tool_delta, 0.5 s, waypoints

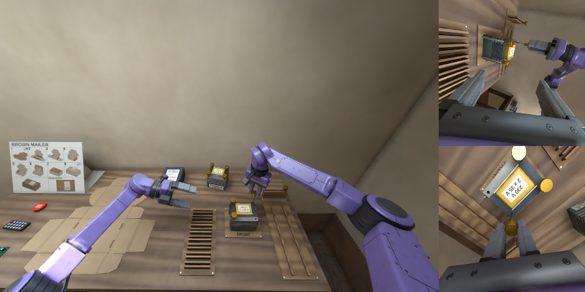R 159 545 445, 0 100 -1, -81 1 59, 24. L -121 527 400, 94 34 -1, 34 -94 0, 94. Base. Camera 1564, 0 56 83, 100 0 0

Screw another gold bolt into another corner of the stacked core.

R500500546500500500476 L500500500500500500501 B500500500
